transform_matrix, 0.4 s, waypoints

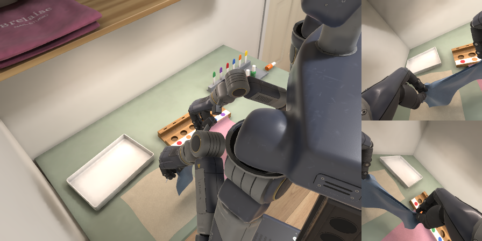R 372 -79 173, 1 9 -100, 99 11 2, 0, tips 15 37 124, 21 50 125, 2 46 125, -12 46 122, -28 49 109. L 351 110 173, 3 -9 -100, -99 -11 -2, 0, tips 13 -41 122, 22 -49 125, 5 -52 126, -12 -47 122, -28 -49 109. Base. Camera 25 518 895, 41 -58 -70, -86 -51 -8
right matrix: -0.113 0.994 0.012 0.372 0.989 0.112 0.093 -0.079 0.091 0.022 -0.996 0.173; gripper: 0.000; thumb: 0.015 0.037 0.124; index: 0.021 0.050 0.125; middle: 0.002 0.046 0.125; ring: -0.012 0.046 0.122; little: -0.028 0.049 0.109
left matrix: 0.111 -0.993 0.034 0.351 -0.990 -0.114 -0.086 0.110 0.090 -0.024 -0.996 0.173; gripper: 0.000; thumb: 0.013 -0.041 0.122; index: 0.022 -0.049 0.125; middle: 0.005 -0.052 0.126; ring: -0.012 -0.047 0.122; little: -0.028 -0.049 0.109
base: 0.000 0.000 0.000

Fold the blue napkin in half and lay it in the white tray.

right matrix: -0.114 0.993 0.012 0.372 0.990 0.112 0.091 -0.080 0.089 0.022 -0.996 0.173; thumb: 0.019 0.072 0.106; index: 0.019 0.028 0.115; middle: 0.005 0.039 0.120
left matrix: 0.112 -0.993 0.033 0.351 -0.990 -0.114 -0.085 0.111 0.088 -0.023 -0.996 0.173; thumb: 0.019 -0.068 0.108; index: 0.019 -0.029 0.115; middle: 0.005 -0.040 0.120; ring: -0.012 -0.048 0.122
